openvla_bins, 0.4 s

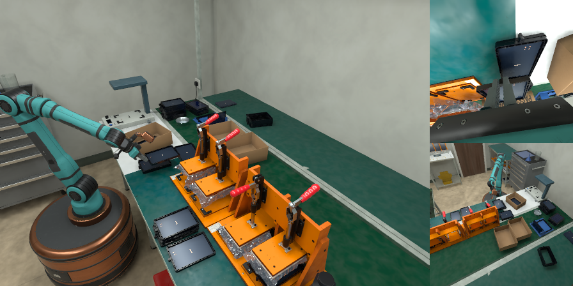R -398 91 1474, 50 52 69, -52 -45 72, 9. Base. Camera 967, -1 -84 -54

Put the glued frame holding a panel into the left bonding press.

127 181 74 128 128 128 1 128 128 128
